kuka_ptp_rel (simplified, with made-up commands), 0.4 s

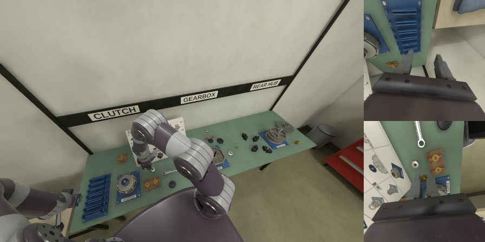R joints -28 36 27 95 -1 22 -46, 397 -8 153, -1 -1 -100, -97 25 0, 16. L joints 30 18 35 119 0 -20 -51, 385 377 206, 40 24 -88, 27 89 36, 54. Torso joints 835. Base. Camera 14 -36 904, 61 -32 -72, -47 -88 0

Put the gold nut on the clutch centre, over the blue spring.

R: PTP_REL {A1 -10.14, A2 10.45, A3 -5.65, A4 -13.80, A5 0.20, A6 9.23, A7 -4.69}
R: GRIP(0.4)
L: PTP_REL {A1 -0.06, A2 -0.02, A3 0.00, A4 0.02, A5 0.12, A6 0.00, A7 -0.07}
